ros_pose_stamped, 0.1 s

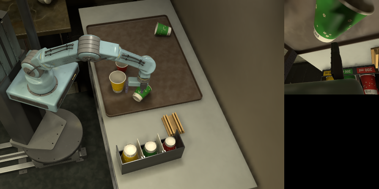R 601 98 912, -5 -15 -99, 93 35 -11, 72. Base. Camera 831 -904 2335, -12 56 -82, 96 29 5
pose: {position: {x: 0.6005, y: 0.0982, z: 0.9124}, orientation: {x: 0.563, y: 0.822, z: -0.080, w: 0.021}}
gripper: {position: 0.0717}
base: {forward: 0.0000, left: 0.0000, turn_left: 0.000}

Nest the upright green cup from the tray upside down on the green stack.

pose: {position: {x: 0.5936, y: 0.0971, z: 0.9162}, orientation: {x: 0.407, y: 0.911, z: -0.060, w: 0.004}}
base: {forward: 0.0001, left: 0.0000, turn_left: 0.000}
